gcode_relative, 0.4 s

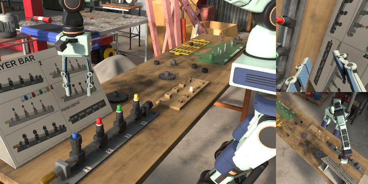R 503 463 157, 0 0 -100, 85 52 0, 55. Base. Camera -115 1066 528, 49 -77 -41, -84 -54 1

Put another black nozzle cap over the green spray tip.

G91 G1 X-15.8 Y-82.4 Z0.9 A-0.2 B0.1 C15.0 S56.3
M100 (base) 0.2 -0.3 0.0
